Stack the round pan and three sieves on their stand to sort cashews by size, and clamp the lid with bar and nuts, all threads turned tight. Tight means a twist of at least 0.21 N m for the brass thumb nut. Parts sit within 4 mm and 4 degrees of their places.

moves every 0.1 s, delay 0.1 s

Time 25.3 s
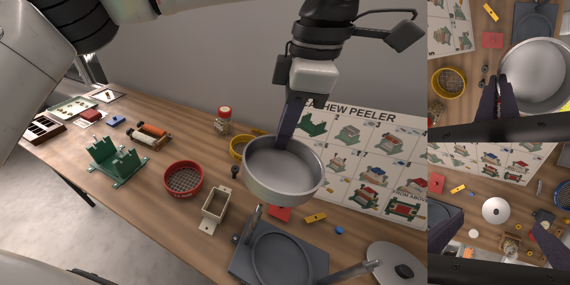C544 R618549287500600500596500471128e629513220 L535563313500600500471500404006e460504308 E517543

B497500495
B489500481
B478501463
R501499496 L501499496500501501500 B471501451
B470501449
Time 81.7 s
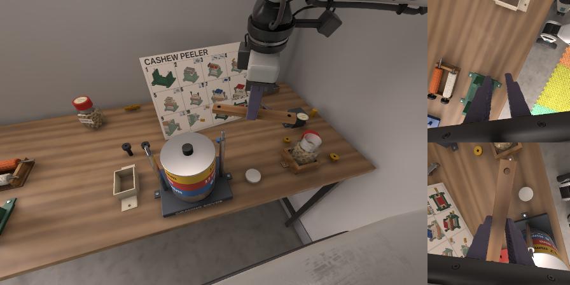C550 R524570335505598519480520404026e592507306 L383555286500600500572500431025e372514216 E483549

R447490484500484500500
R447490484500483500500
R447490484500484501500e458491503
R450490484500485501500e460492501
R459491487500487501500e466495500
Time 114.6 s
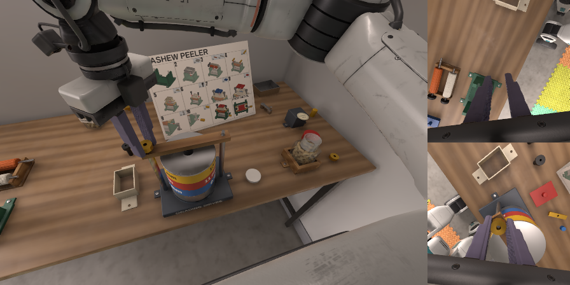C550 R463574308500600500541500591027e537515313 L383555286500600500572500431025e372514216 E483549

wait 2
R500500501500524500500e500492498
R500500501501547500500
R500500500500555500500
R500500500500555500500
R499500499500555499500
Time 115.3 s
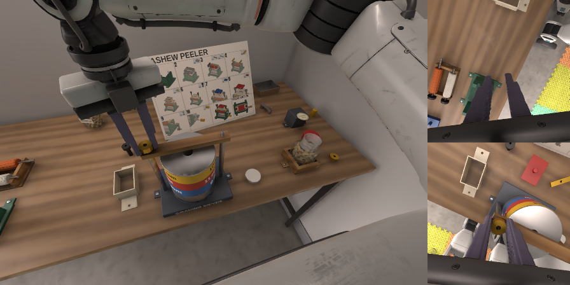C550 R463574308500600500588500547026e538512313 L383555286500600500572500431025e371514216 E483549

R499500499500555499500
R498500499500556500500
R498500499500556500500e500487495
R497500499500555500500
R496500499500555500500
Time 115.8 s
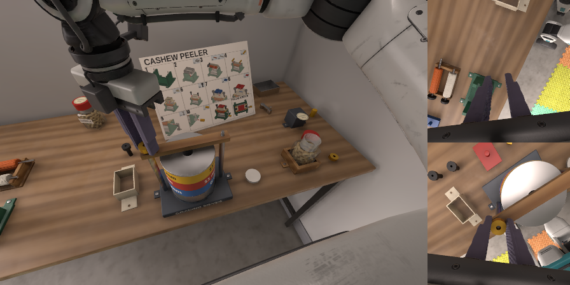C550 R463574308500600500590500457026e538507311 L383555286500600500572500431025e371514216 E483549

R496500499501556500500
R495500500501556500500
R495500500501555501500e498487492
R495500501501555502500e500486492
R494500501501556501500e498486491
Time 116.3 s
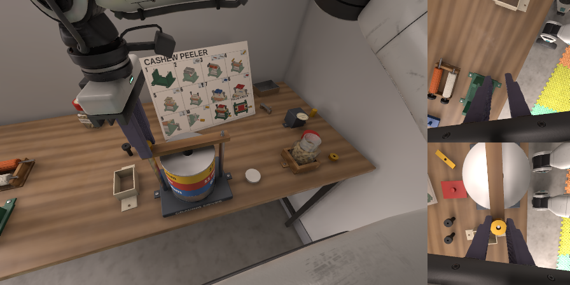C550 R464574307501600500498500400026e537501308 L383555286500600500572500431025e371514216 E483549

R494500502501556501500e497486491
R494500503502556501500e498486490
R495499503502556501500e498486489
R495499504502556501500e497486488
R496499504502555501500e496485487
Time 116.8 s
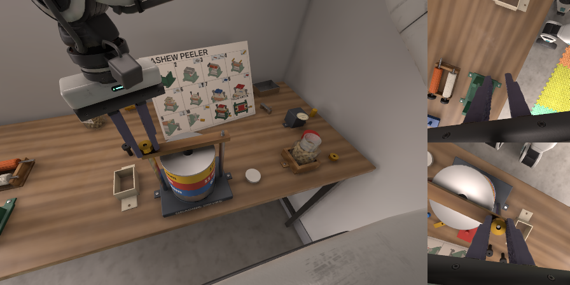C550 R464574307501600498412500452026e536494303 L383555286500600500572500431025e371514216 E483549

R496499504502555500500e495485486
R497499505502556500500e494485485
R497499505502556500500e493485484
R498499504502556499500
R499499504502556499500
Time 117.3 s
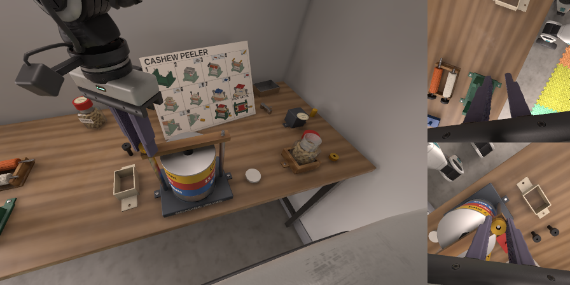C550 R463574307500600499409500542026e534487296 L383555286500600500572500431025e371514216 E483549

R499499504501552499510
R499499504501532500500
R500499503501511500500
R500499502501502499500
R500500500501496499500
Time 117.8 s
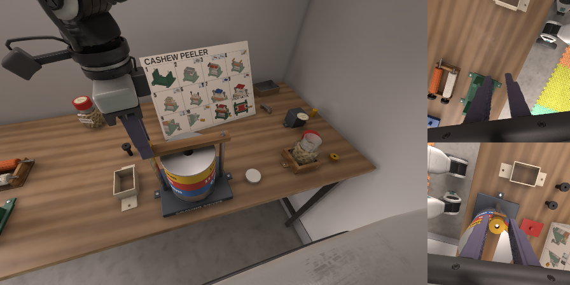C550 R463574308499600500459500591036e532482290 L383555286500600500572500431025e372514216 E483549

R500500499500478500500
R500500499500459500500
R501501501500450500500
R500500500500448500500
R500500500500448500500
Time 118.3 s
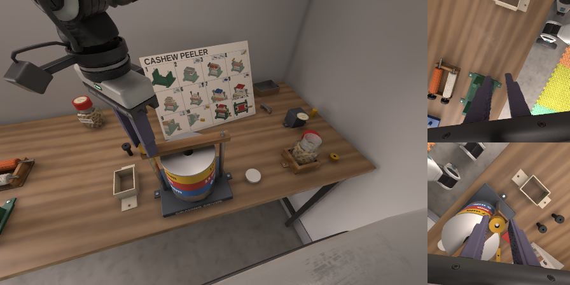C550 R463574308500600500420500559036e534485294 L383555286500600500572500431025e372514216 E483549

R500500500500448500500
R500500500500448500500e504511511
R500500500500448500500
R500500500500448500500
R500500500499448500500
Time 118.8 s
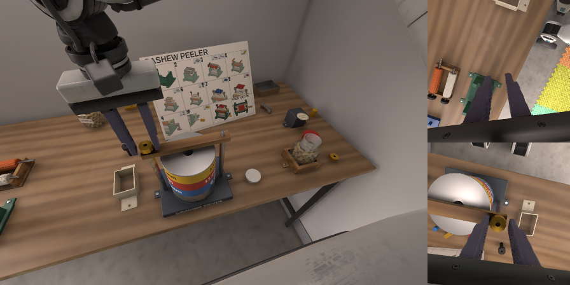C550 R463574308500600500410500457036e536492302 L383555286500600500572500431025e372514216 E483549

R500500500499448500500
R500500500500448500500e502510507
R500500500500448500500
R500500500500448500500
R500501500500448500500
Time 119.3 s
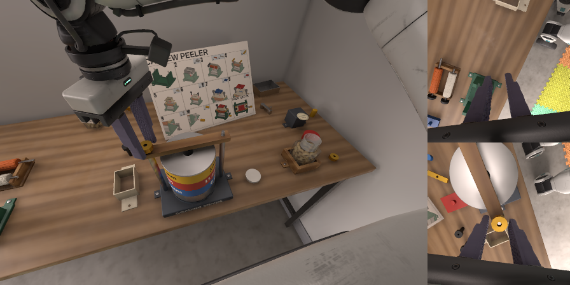C550 R463574308500600500476500403036e537499307 L383555286500600500572500431025e372514216 E483549

R500501500500448500500
R500500500500448500500e501509505
R500500500499448500500
R500500500499448500500
R500500500500452500500
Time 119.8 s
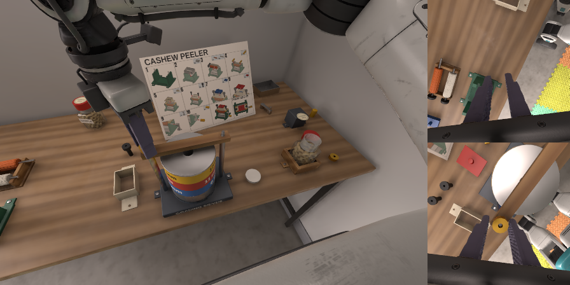C550 R463574308500600500574500433036e538506310 L383555286500600500572500431025e371514216 E483549

R500500500500470500500
R500500500500489500500
hold
R500500500500500500464
hold
hold
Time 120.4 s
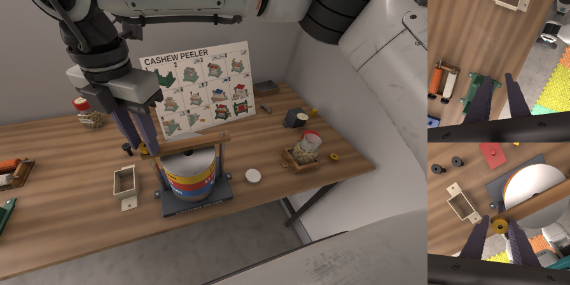C550 R463574308500600500594500465036e538509311 L383555286500600500572500431025e372514216 E483549

hold
R497500501
hold
R497500501500504501500
R497500501500523501500
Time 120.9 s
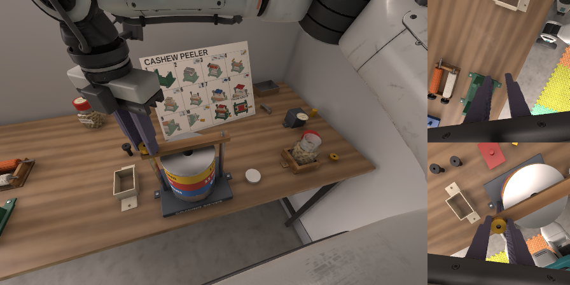C550 R463574308501600500593499464026e538509311 L383555286500600500572500431025e371514216 E483549

R497500501501543501500e500489495
R497500501501553500500
R497500501501555500500
R496500501501555501500
R496500501501555501500e499486493
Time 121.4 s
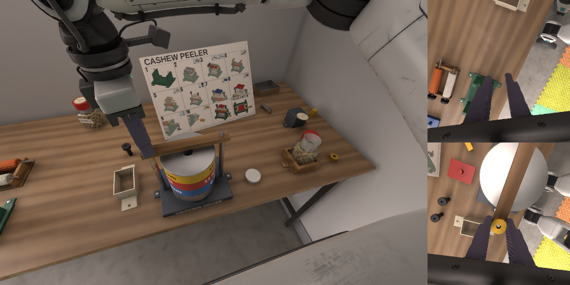C550 R463574307501600500546499411026e538504309 L383555286500600500572500431025e371514216 E483549

R496500501501555501500e498485491
R496500502501555501500e498486491
R496500502501555501500
R496500502501555500500
R496500502501555500500
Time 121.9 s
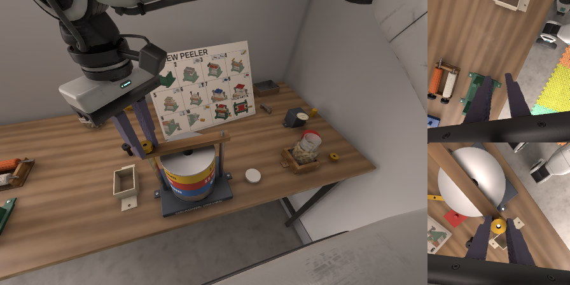C550 R463574307500600499440499420026e537497306 L383555286500600500572500431025e371514216 E483549

R496500503502555500500
R497500503502555500500
R497500503502555500500e495484486
R497500503502555500500
R497500503501555500500
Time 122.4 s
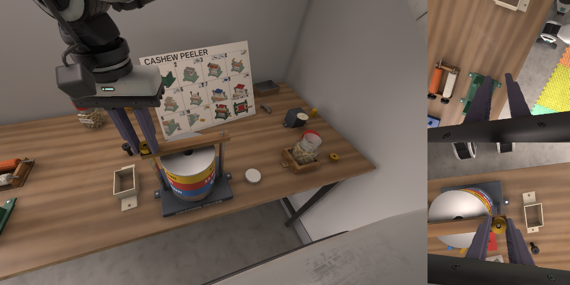C550 R463574307500600499400500509026e536491300 L383555286500600500572500431025e371514216 E483549

R498500503501555500500
R498500503501551500500
R498499503501533500500
hold
hold
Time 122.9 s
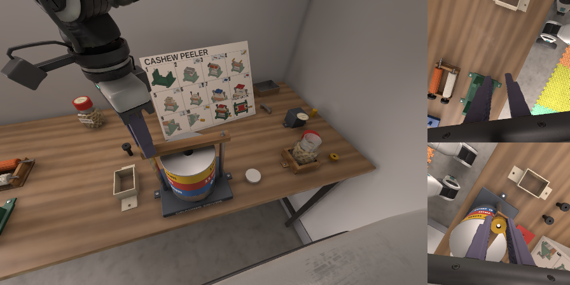C550 R463574307500600499435500576027e533485294 L383555286500600500572500431025e371514216 E483549

hold
R498499502501502500514
hold
hold
hold
R501493501
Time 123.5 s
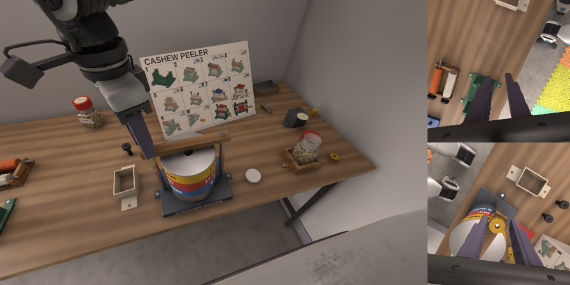C550 R463574308500600500436500577041e533484293 L383555286500600500572500431025e372514216 E483549

R502481501500500500500
R510479505500495500500
R523488512500488500500
R532496517499484500500e530497509
R535499519499482500500
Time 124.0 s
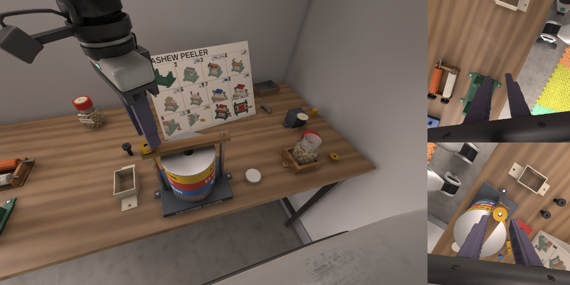C550 R468567310500600501430500571041e539482294 L383555286500600500572500431025e372514216 E483549

R535500518500482500500
R535501518500482500500
R534500519500483499500
R534500519500483499500
R534500518500482500500
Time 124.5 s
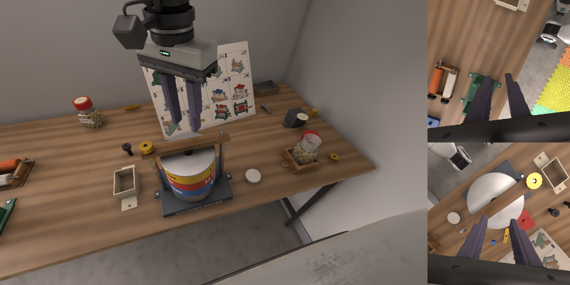C550 R486567321500600500410500544041e557484299 L383555286500600500572500431025e371514216 E483549

R535501518500482500500
R535502518500482500500
R534505518500482499500
R534509518501483499500
R534513518501483500500e525512501
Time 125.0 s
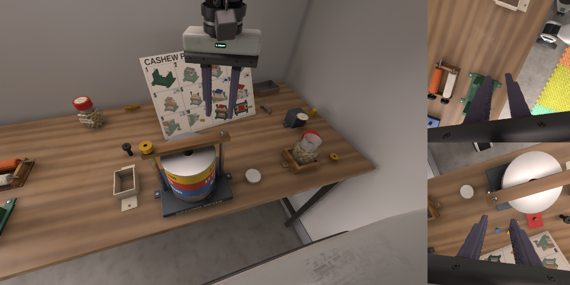C550 R504568330499600499401499515041e574489302 L383555286500600500572500431025e371514216 E483549

R529513516500485500500
R523511513500488499500
R515507508500492499500
R506503503
hold
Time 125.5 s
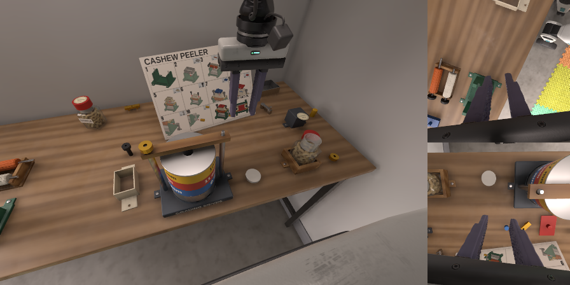C550 R519574338500600500401500486041e585495303 L383555286500600500572500431025e372514216 E483549

hold
hold
B499500499
B491500489
B479500473
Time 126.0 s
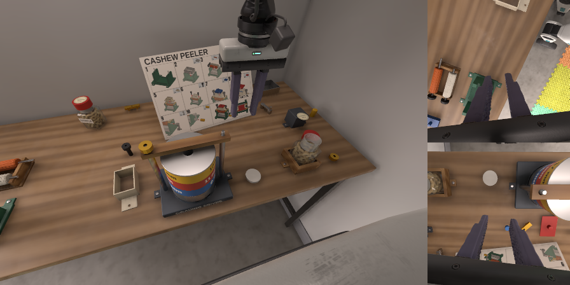C550 R520574338500600500401500486041e585495303 L383555286500600500572500431025e372514216 E483549

R502499498 L502499499 B470501463
B472501465
L500500500 B483501479
R498501502500500500500 B496500487
L497502501 B502500481
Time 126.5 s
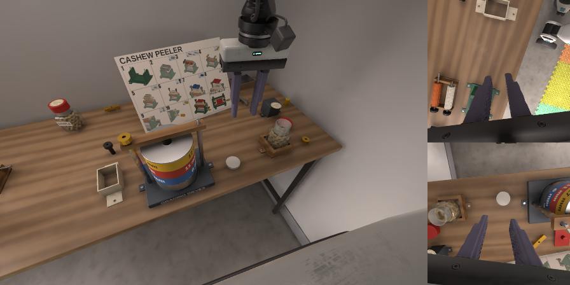C549 R520574339500600500401500486041e585495303 L383555286500600500572500431025e371514217 E483549

L500500501 B502500469
B500500467
B500500478
hold
R498500500
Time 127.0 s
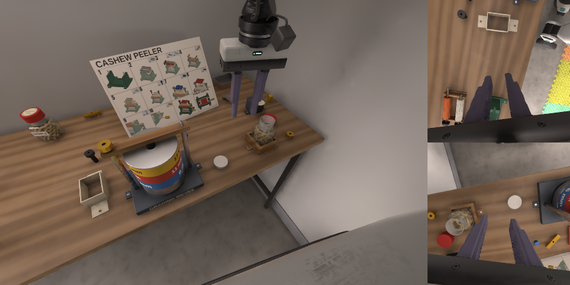C550 R520574338500600500401500486041e585495303 L383555286500600500572500431025e371514216 E483549

hold
L500500499
hold
hold
R502501501500499500500
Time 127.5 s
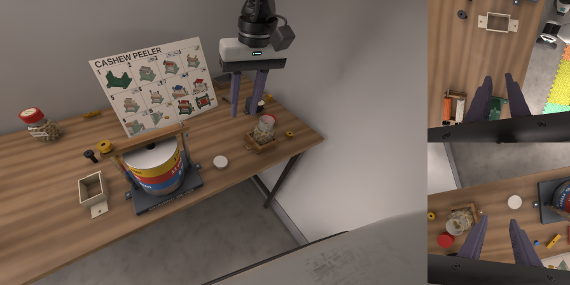C550 R520574338500600500401500486041e585495303 L383555286500600500572500431025e372514216 E483549

R511503505500496500500
R522507511500492500500
R532510517500488500500e524521501
R539512521500485500500e527525500
R542513522500484500500e526521497
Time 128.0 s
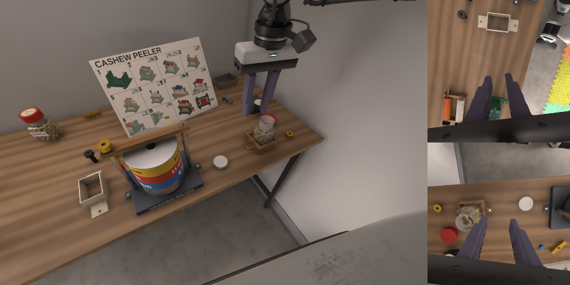C550 R530577344500600500404500472041e591500303 L383555286500600500572500431025e372514216 E483549

R543514522500484500500e522516495
R543514523500483500500
R543514523500483500500e518520496
R543513523501483499500e517522497
R543513522501483499500
